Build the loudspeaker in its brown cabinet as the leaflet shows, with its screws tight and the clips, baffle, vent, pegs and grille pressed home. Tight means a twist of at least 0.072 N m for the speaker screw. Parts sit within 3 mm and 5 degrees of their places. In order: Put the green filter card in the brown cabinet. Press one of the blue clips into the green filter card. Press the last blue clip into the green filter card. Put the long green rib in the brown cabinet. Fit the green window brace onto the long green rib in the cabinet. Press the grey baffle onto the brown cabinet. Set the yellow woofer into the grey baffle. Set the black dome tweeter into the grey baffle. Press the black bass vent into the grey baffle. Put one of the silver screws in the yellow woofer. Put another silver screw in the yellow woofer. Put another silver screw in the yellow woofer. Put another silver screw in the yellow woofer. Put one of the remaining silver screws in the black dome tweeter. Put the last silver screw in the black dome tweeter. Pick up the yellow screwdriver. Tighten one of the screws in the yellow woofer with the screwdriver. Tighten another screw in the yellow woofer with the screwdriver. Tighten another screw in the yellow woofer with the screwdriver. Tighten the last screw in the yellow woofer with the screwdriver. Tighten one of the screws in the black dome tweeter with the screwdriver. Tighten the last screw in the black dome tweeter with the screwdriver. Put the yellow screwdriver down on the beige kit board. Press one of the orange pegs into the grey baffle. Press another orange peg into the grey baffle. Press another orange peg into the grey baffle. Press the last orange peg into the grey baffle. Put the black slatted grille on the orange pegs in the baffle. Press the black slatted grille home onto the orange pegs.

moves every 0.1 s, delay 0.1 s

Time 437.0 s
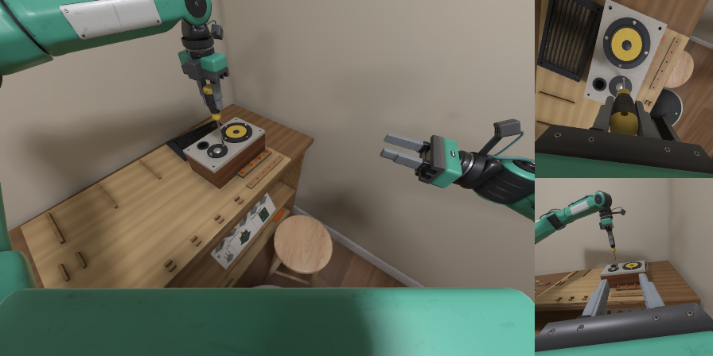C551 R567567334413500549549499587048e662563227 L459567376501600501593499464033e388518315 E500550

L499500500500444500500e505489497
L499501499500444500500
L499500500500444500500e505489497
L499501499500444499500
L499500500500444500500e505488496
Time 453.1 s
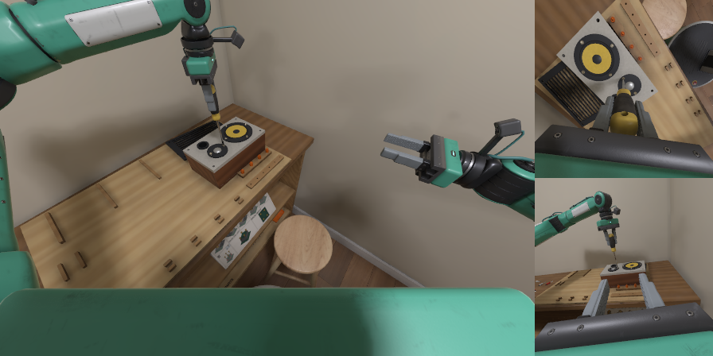C551 R567567334413500549549499587048e662563227 L459567375501600501518500402033e388523316 E500550

L500499499500443500500
L500499499500443499500e503490497
L499499499500444499500
L499499499500444500500
L499499499500444500500e505489498
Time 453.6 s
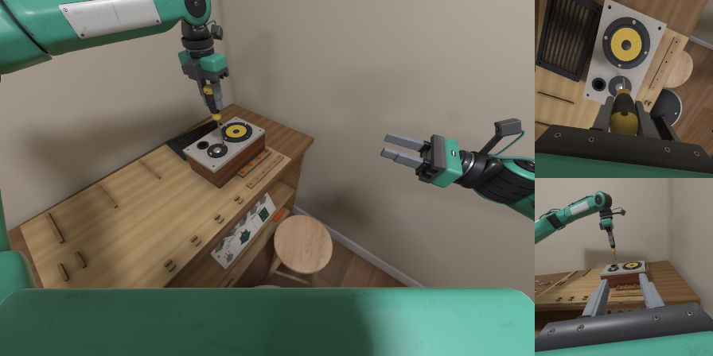C551 R567567334413500549549499587048e662563227 L459567376502600501593499464033e388518315 E500550

L499500500500444500500
L499500499500444500500e505489497
L499501499500444500500
L499500499500444500500e506488497
L499500500500444499500
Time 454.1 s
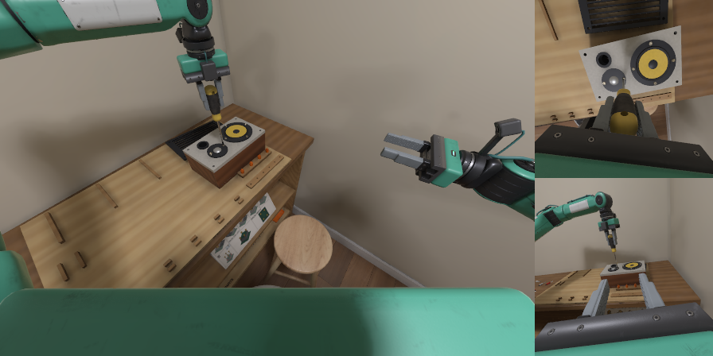C551 R567567334413500549549499587048e662563227 L459567376501600501580499560033e390512313 E500550

L498501500500444500500e505488496
L498502499500451500500
L499502499500487500500
L499501499501527500500e499507503
L499501499500549500500
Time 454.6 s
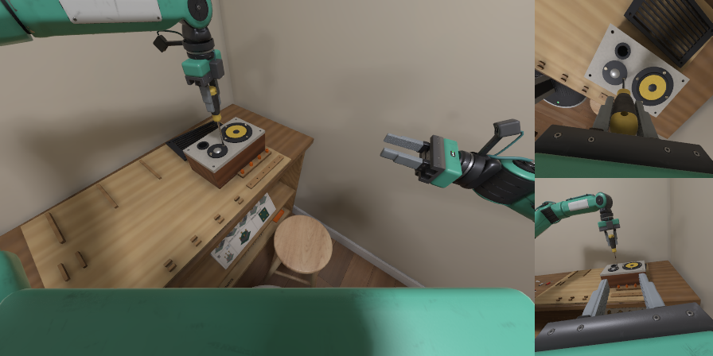C551 R567567334413500549549499587048e662563227 L459568376501600501531499595033e392508312 E500550

L499501499500553500500
L499501499500554500500e496513505
L499501498500554499500
L499501498501554499500e496511504
L499501498501554499500
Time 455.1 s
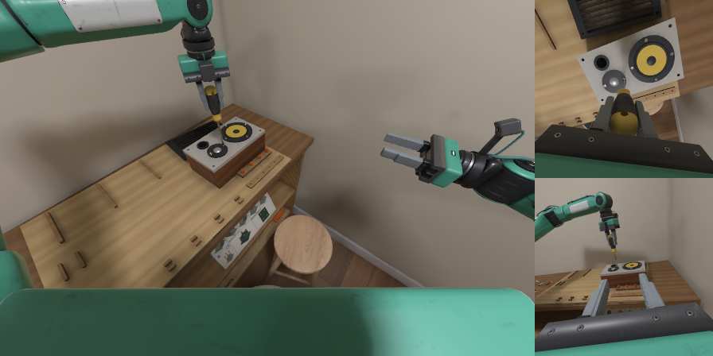C551 R567567334413500549549499587048e662563227 L459568376501600501595499532033e390513314 E500550

L499501499500554500500
L499501499500554500500e498512505
L499501499500554500500
L498501498500554499500e497511503
L498501499500554499500
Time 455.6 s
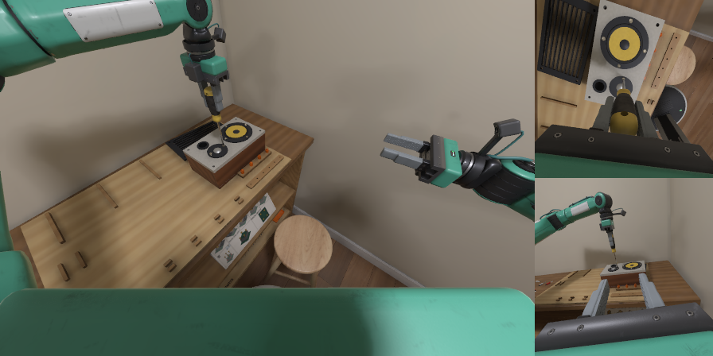C551 R567567334413500549549499587048e662563227 L459568376501600501581500441033e389519315 E500550

L498501499500554499500e497511503
L498501499500554500500
L499501499500551500500
L499501499500533500500
L499501499500514499500
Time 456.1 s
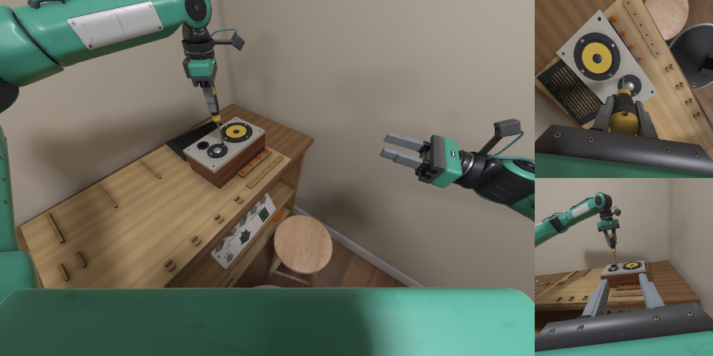C551 R567567334413500549549499587048e662563227 L459568376501600501511501401033e387523317 E500550

hold
hold
L499499499500498500500e501497499
L499496499500493500500
L498491498500493499500
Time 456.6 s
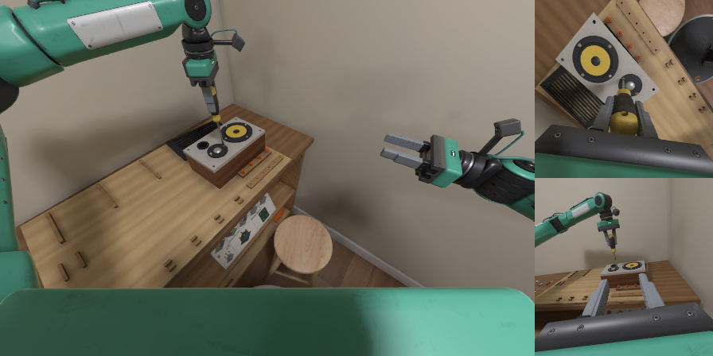C551 R567567334413500549549499587048e662563227 L459568376501600501503501400033e387524317 E500550

L496487495500495499500
L491489488500493500500
L486494482500488501500
L483497478500485500500
L483498478500485500500
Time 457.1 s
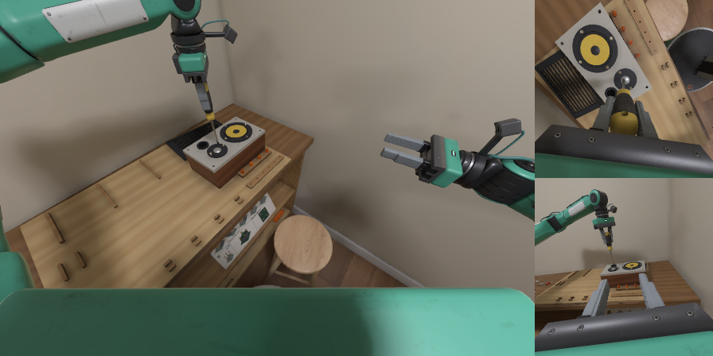C551 R567567334413500549549499587048e662563227 L455564370501600501520501402033e384521314 E500550

L486498482500488500500
L490499487499489500500e491496491
L495499493499475500500e496493494
L498499497500459500500e500492496
L500499499500450500500
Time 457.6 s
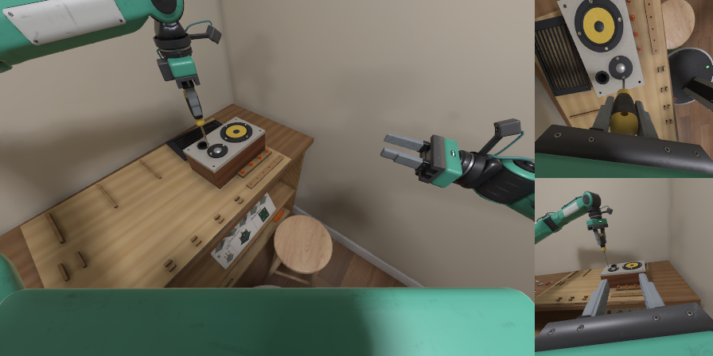C551 R567567334413500549549499587048e662563227 L450564364501600500546500411033e377520308 E500550

L500499499500449500500e503491498
L500498500500449500500
L499499499500448500500e503490497
L499500499500448500500
L499499500501449500500e504489496
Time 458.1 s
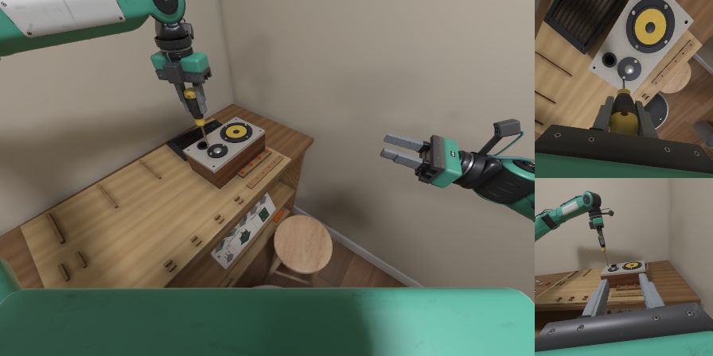C551 R567567334413500549549499587048e662563227 L450564364501600500600499492033e378515306 E500550

L499499500501449500500
L499498499500448500500e504488496
L499499499500448500500
L499499500500452500500e504489496
L499499499500469499500
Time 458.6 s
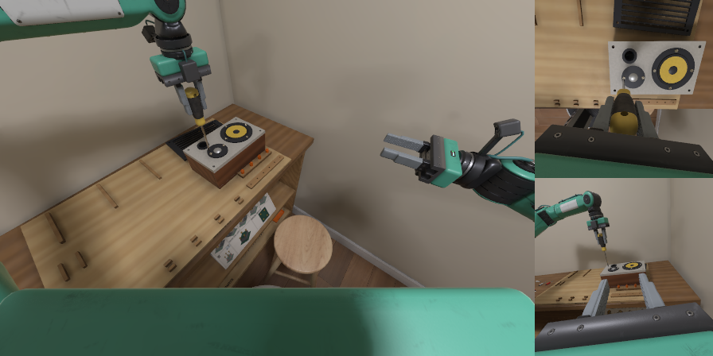C551 R567567334413500549549499587048e662563227 L450564364501600500566499575033e380509304 E500550

hold
L499499499501498500500
hold
hold
L499503498
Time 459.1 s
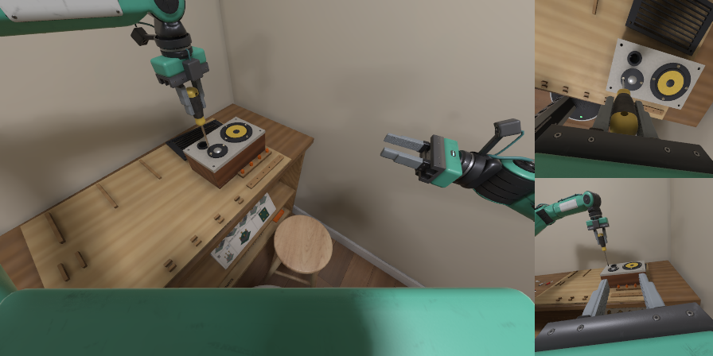C551 R567567334413500549549499587048e662563227 L450564364501600501551499586033e380507303 E500550

L499506498
L499508499
L499508499499504500500
L499505498499522500500
L499501498500541500500e498509504
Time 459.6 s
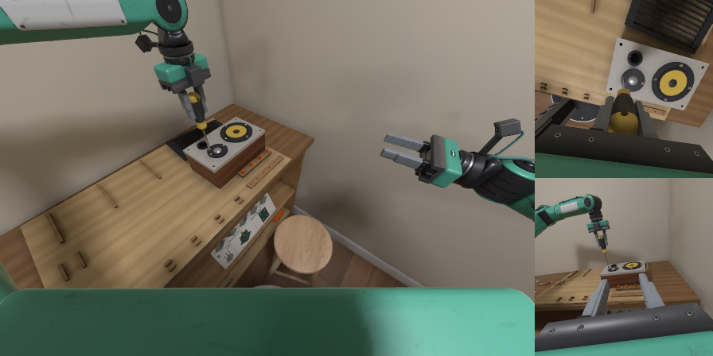C551 R567567334413500549549499587048e662563227 L450567364501600500556499583033e380509304 E500550

L499501498500551500500
L499500499500553500500e498511505
L499500499500553500500
L499500499500553500500
L499500498500553500500e498511505
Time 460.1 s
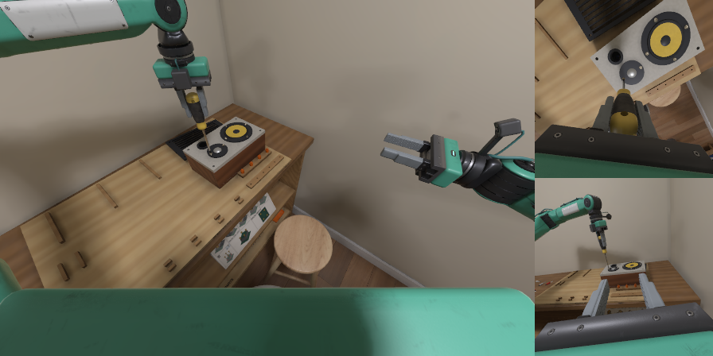C551 R567567334413500549549499587048e662563227 L450567364501600500600499507033e378514306 E500550

L499500498500554500500
L499500498500554500500e498510504
L499500499500553500500
L499500499500553499500e499510504
L499500499500553500500
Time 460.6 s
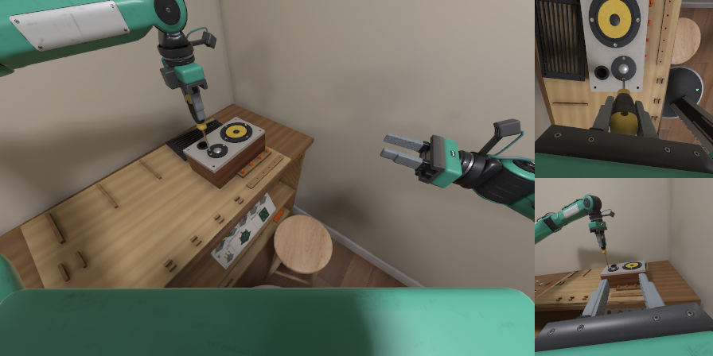C551 R567567334413500549549499587048e662563227 L450567364501600501562500422033e377520308 E500550

L499500499500553500500e500509504
L499500499500553500500
L499500499500554499500e499509503
L499500499500554499500
L499500499500553500500
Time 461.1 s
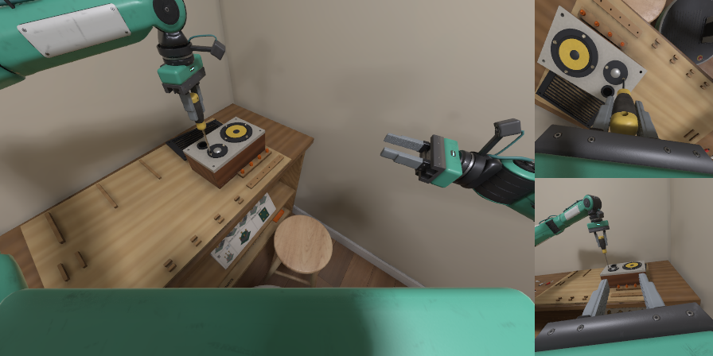C551 R567567334413500549549499587048e662563227 L450567364501600501471501404033e376525309 E500550

L499500499500553500500e501508504
L499500499500553500500
L499500499500553499500
L499500499500554499500e501509504
L499500499500554500500
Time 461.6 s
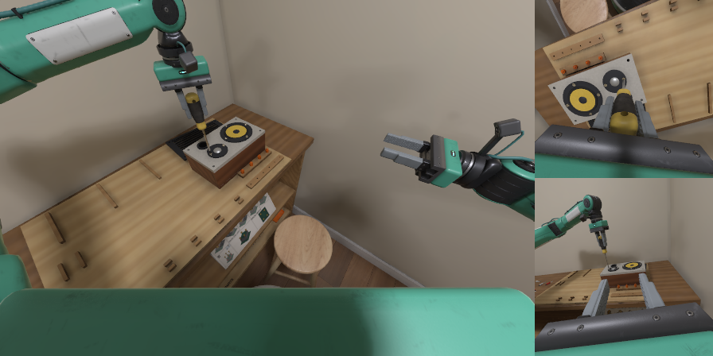C551 R567567334413500549549499587048e662563227 L450567364501600501408501460033e376529311 E500550

L500500499500553500500e501506503
L500500499500549500500
L500500499500532500500
L499500499
L499500499500502499500
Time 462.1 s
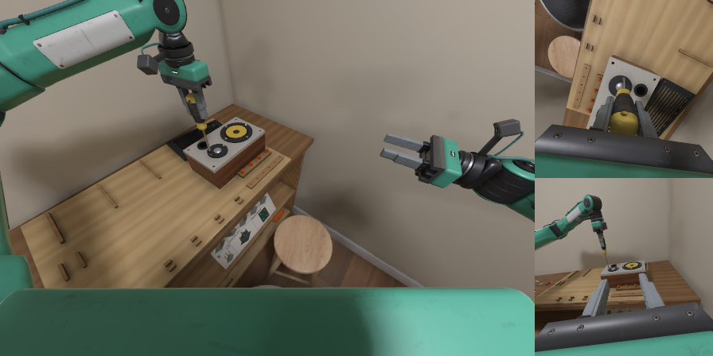C551 R567567334413500549549499587048e662563227 L450568364501600501410500543033e376533312 E500550

hold
L499500499500499500500
L499498499500493500500
L499496499500484500500
L499496499500468500500e501492498
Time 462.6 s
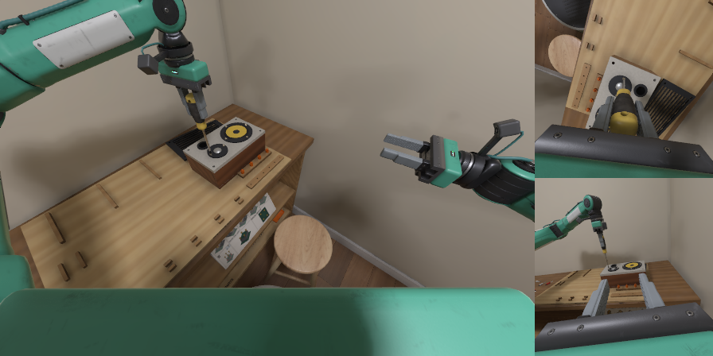C551 R567567334413500549549499587048e662563227 L450568364501600501409501540033e376533312 E500550

L499497498500453500500e501489497
L499498498500445500500
L499499499500444500500
L499499499500444500500e501492498
L499499498500444500500
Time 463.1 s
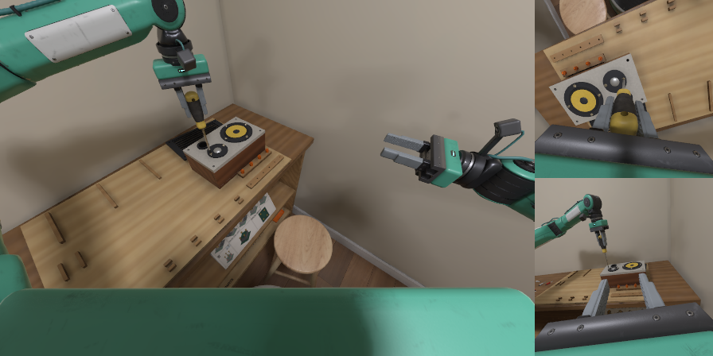C551 R567567334413500549549499587048e662563227 L450567364501600500408501462033e376529311 E500550

L500498498500444500500e501490497
L500499499500444500500
L499498499500444500500e502490497
L499499498500444500500
L500499498500444500500
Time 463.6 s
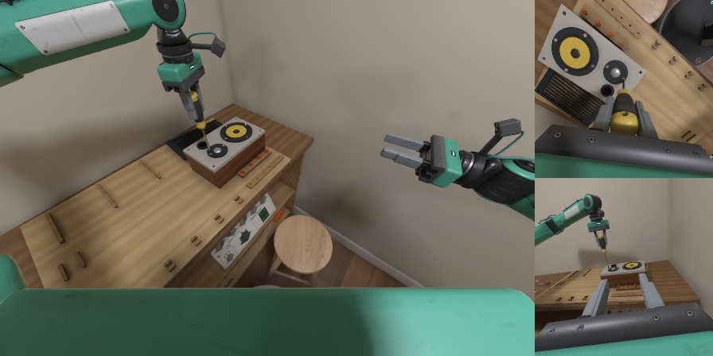C551 R567567334413500549549499587048e662563227 L450566364501600500494500400033e376524309 E500550

L500499498500444500500e502491498
L499499499500444500500
L499499499500444500500e503488497
L500499499500444500500
L500499499500443500500e504488497
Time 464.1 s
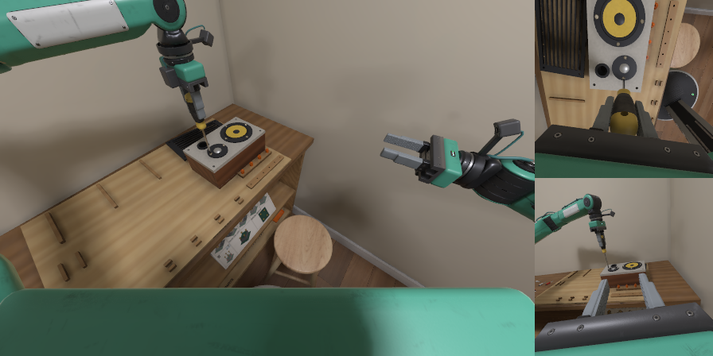C551 R567567334413500549549499587048e662563227 L450567364501600500575499434033e377519307 E500550

L499499499500444500500
L499499499500444500500e504488496
L499499500500444500500
L499500500500444500500
L499501499501443500500e504489496
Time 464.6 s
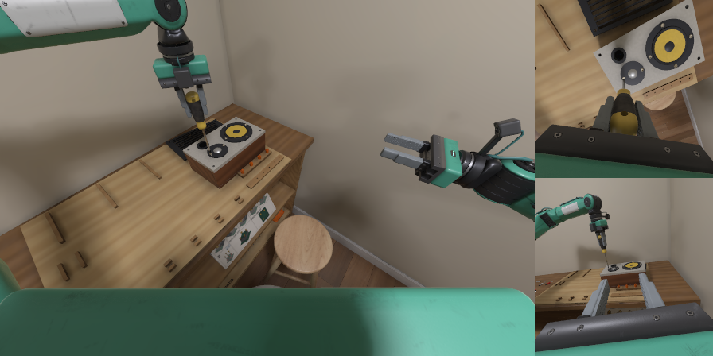C551 R567567334413500549549499587048e662563227 L450567364501600500596499529033e379513305 E500550

L499502499501444500500
L499501499500444500500e506486496
L499502499500451500500
L499502499500489500500
L499501499500531500500e498509504
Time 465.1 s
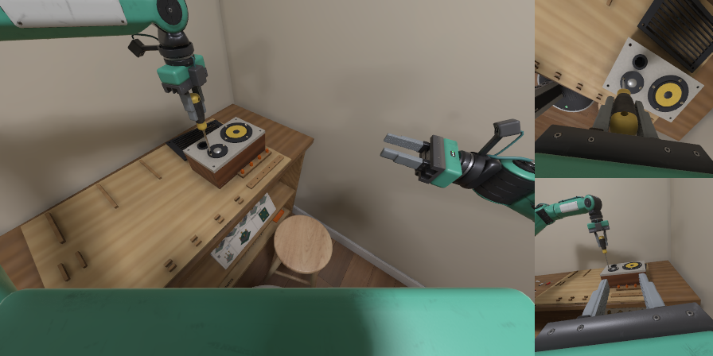C551 R567567334413500549549499587048e662563227 L450568364501600501525499597033e381507303 E500550

L499501499500554500500
L499501499500558500500e496514506
L499501498500559500500
L499501498500559499500e496514506
L498501499500559499500
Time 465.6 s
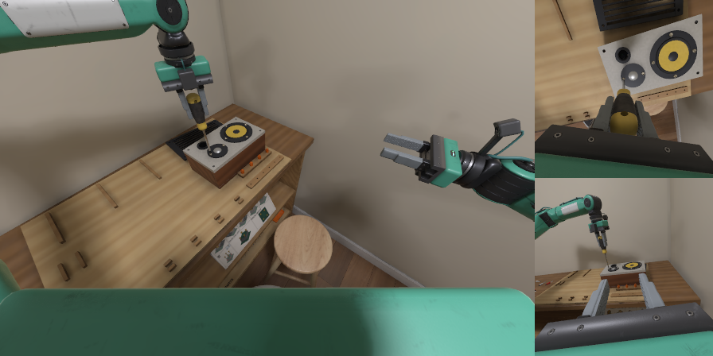C551 R567567334413500549549499587048e662563227 L451567364501600501593499537033e379512305 E500550

L499501499500559500500e497514505
L499501499500559500500
L499501499500559500500e498512505
L498501499500559499500
L498501498500559499500e497512504
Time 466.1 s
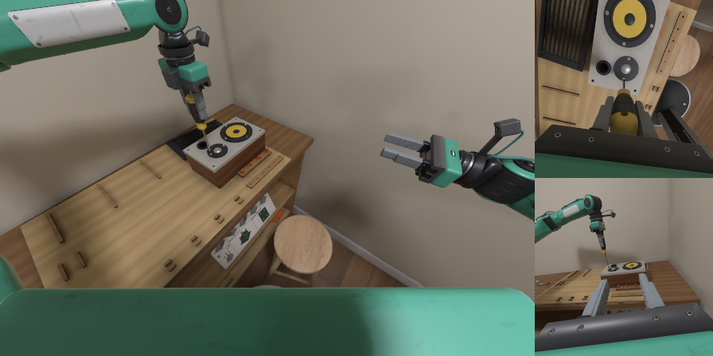C551 R567567334413500549549499587048e662563227 L450567364501600500585500447033e377518307 E500550

L499501499500559499500
L499501499500560500500e499511504
L499501499500559500500
L499501499500559500500e499511504
L499501499500559499500
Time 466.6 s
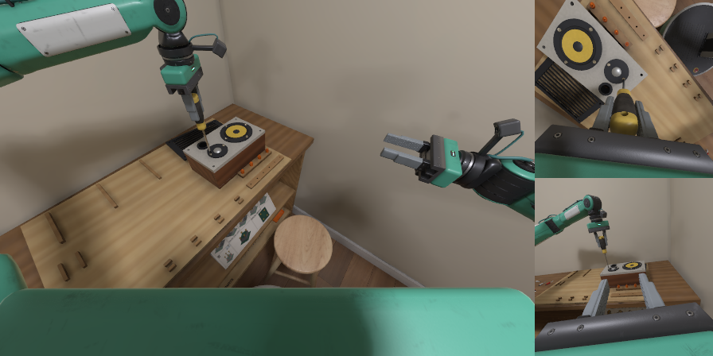C551 R567567334413500549549499587048e662563227 L450567364501600501487501401033e376524309 E500550

L499501499500559499500e499510503
L499501499500559499500
L499501499500560500500
L499501499500559500500e500510504
L499501499500559499500
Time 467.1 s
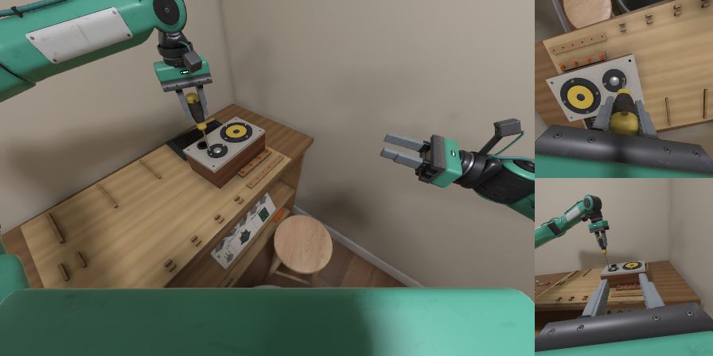C551 R567567334413500549549499587048e662563227 L450567364501600501412501453033e376529311 E500550

L499501499500559499500e501507503
L499501499500555499500
L500501499500536500500
hold
hold
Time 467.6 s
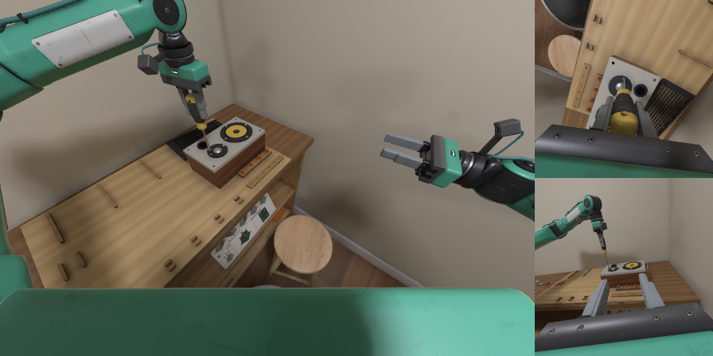C551 R567567334413500549549499587048e662563227 L450568364501600501409500542033e376532312 E500550

hold
L499498499500494499500
L499496499500485499500
L499496499500468499500e500494498
L499497498500454500500e500491497
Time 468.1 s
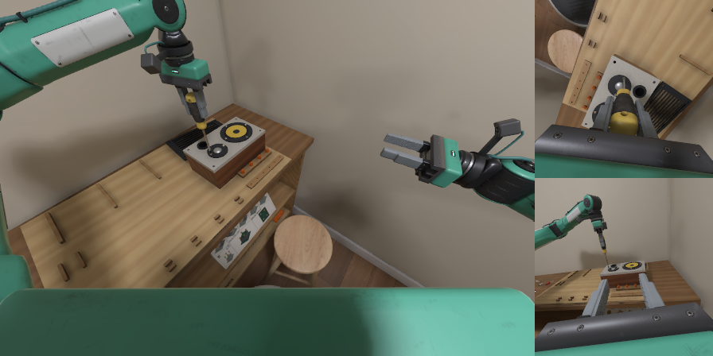C551 R567567334413500549549499587048e662563227 L450567364501600500404501528033e376532312 E500550

L498498498500446500500
L499499498500444500500
L499499499500444500500e501492498
L499499499500444500500
L499499498500444500500e501490497
